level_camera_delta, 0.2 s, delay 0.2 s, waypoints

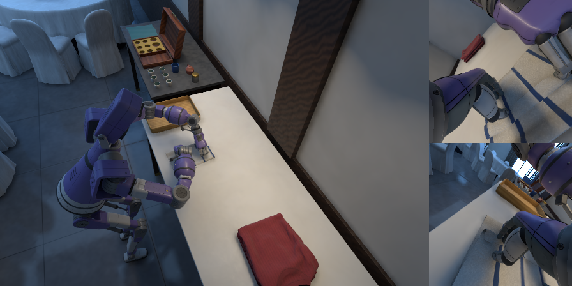R -176 1399 1107, -2 100 7, -37 -7 93, 30, tips 15 25 123, 21 70 126, 4 69 125, -12 71 122. L -33 1399 1161, 14 99 3, -36 3 93, 31, tips 15 -24 124, 21 -71 125, 4 -70 126, -13 -70 122. Base. Camera 1416, 3 75 66, 100 -4 0

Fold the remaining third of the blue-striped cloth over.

R498502506500500500561t501461497i500521500m500523500r500521500 L498502506500500500559t501538497i500480500m500479500r500479500 B500500500
